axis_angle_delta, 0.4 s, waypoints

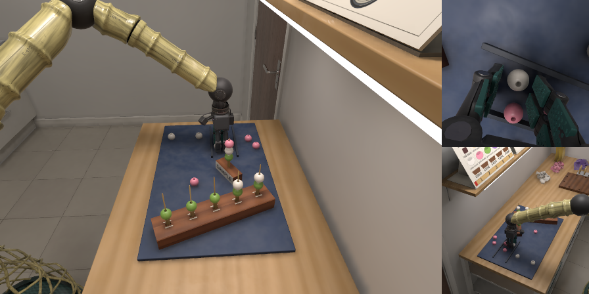R 673 -674 37, 0 0 -100, 90 43 0, 46. Base. Camera -141 -918 647, 77 23 -59, 29 -96 0

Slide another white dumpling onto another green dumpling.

position: 0.0 0.0 0.0; rotation: -0.39 0.20 -0.90 0.5; gripper: 2.2
base: 0.0 0.0 0.0
